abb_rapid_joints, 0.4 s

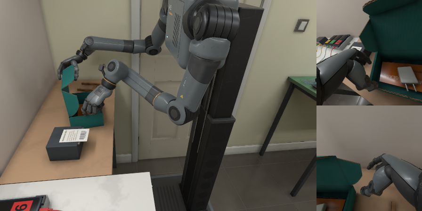R joints 7 35 -2 89 66 -52 13, 604 -317 130, 7 62 -78, 99 -10 0, 39, tips 17 8 124, 27 84 125, 6 44 75, -13 40 67. L joints 6 -1 -56 93 -32 -92 106, 449 -45 92, 13 -21 -97, -70 -71 6, 39, tips 16 -8 123, 27 -84 125, 6 -44 75, -13 -40 67. Torso joints 830. Base. Camera 328 766 626, -18 -83 -53, -98 17 6
T_ROB_R: MoveAbsJ [7.4,35.2,-1.5,89.4,65.6,-52.4,13.4], vmax, fine, tool0;
T_ROB_R: g_MoveTo 39.3;
T_ROB_R: Set_thumb [16.6,8.2,123.6];
T_ROB_R: Set_index [27.0,84.3,125.0];
T_ROB_R: Set_middle [5.6,43.7,75.0];
T_ROB_R: Set_ring [-13.1,40.3,66.7];
T_ROB_L: MoveAbsJ [5.8,-0.7,-56.0,92.9,-31.5,-91.6,105.9], vmax, fine, tool0;
T_ROB_L: g_MoveTo 39.1;
T_ROB_L: Set_thumb [16.3,-8.1,123.5];
T_ROB_L: Set_index [26.9,-83.7,125.4];
T_ROB_L: Set_middle [5.6,-43.7,74.8];
T_ROB_L: Set_ring [-13.1,-40.1,66.6];
Set_torso [829.9];
Set_base [0.0,0.0,0.0];

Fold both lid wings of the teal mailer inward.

T_ROB_R: MoveAbsJ [7.3,35.2,-1.5,89.5,65.5,-52.4,13.5], vmax, fine, tool0;
T_ROB_R: g_MoveTo 38.9;
T_ROB_R: Set_thumb [16.0,8.4,123.8];
T_ROB_R: Set_index [26.8,83.9,125.1];
T_ROB_R: Set_middle [5.6,43.4,75.2];
T_ROB_R: Set_ring [-13.1,40.3,67.1];
T_ROB_L: MoveAbsJ [5.8,-0.7,-55.9,92.8,-31.6,-91.5,105.9], vmax, fine, tool0;
T_ROB_L: Set_thumb [16.4,-8.0,123.5];
T_ROB_L: Set_index [27.2,-83.5,125.4];
T_ROB_L: Set_middle [5.6,-43.8,74.2];
T_ROB_L: Set_ring [-13.2,-40.1,66.7];
Set_base [0.2,0.0,0.0];
